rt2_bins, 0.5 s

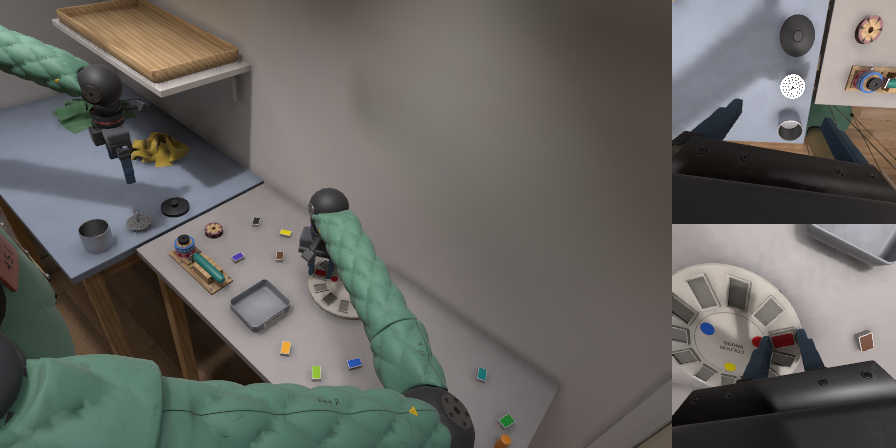R 697 58 33, 0 0 -100, -65 76 1, 36. L 398 502 184, 0 0 -100, 0 -100 0, 110. Camera 209 -487 853, 51 54 -67, 78 -61 10

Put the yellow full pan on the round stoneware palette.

0 129 137 153 125 129 161 181 128 128 128 128 128 128 0
